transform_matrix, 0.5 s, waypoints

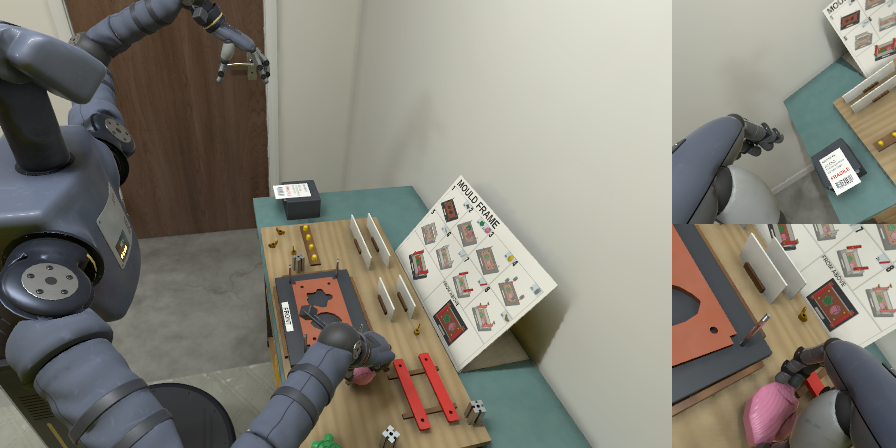R 561 -197 63, 0 0 -100, 87 49 0, 60, tips 15 7 125, 24 80 126, 6 85 125, -10 40 60, -21 39 55. L 385 451 450, 0 0 -100, -100 0 0, 96, tips 15 12 123, 21 -106 124, 4 -106 125, -13 -107 122, -28 -104 102. Base. Camera 328 -667 847, 23 75 -62, 97 -24 7
right matrix: -0.493 0.870 0.000 0.561 0.870 0.493 0.004 -0.197 0.004 0.002 -1.000 0.063; gripper: 0.060; thumb: 0.015 0.007 0.125; index: 0.024 0.080 0.126; middle: 0.006 0.085 0.125; ring: -0.010 0.040 0.060; little: -0.021 0.039 0.055
left matrix: 0.001 -1.000 0.000 0.385 -1.000 -0.001 0.000 0.451 0.000 0.000 -1.000 0.450; gripper: 0.096; thumb: 0.015 0.012 0.123; index: 0.021 -0.106 0.124; middle: 0.004 -0.106 0.125; ring: -0.013 -0.107 0.122; little: -0.028 -0.104 0.102
base: 0.000 0.000 0.000

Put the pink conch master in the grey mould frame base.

right matrix: -0.463 0.886 -0.005 0.558 0.886 0.463 0.000 -0.185 0.002 -0.004 -1.000 0.114; gripper: 0.045; thumb: 0.016 0.024 0.123; index: 0.023 0.070 0.125; middle: 0.006 0.076 0.124; ring: -0.010 0.041 0.057; little: -0.021 0.041 0.052
left matrix: 0.001 -1.000 0.000 0.385 -1.000 -0.001 0.000 0.452 0.000 0.000 -1.000 0.450
